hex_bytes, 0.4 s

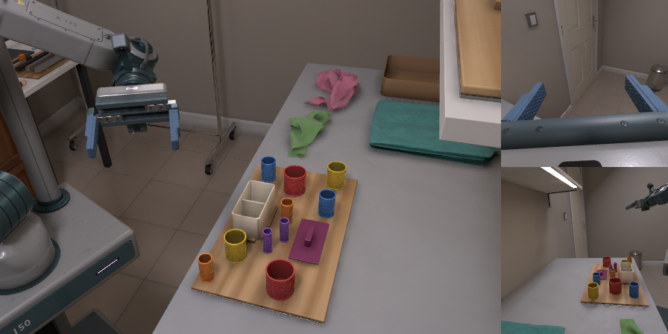R -187 362 563, 17 17 -97, -98 -4 -18, 110. Camera 761, -2 59 81, 100 4 0

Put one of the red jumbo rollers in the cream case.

7B57CA7B288C7CB7CE000
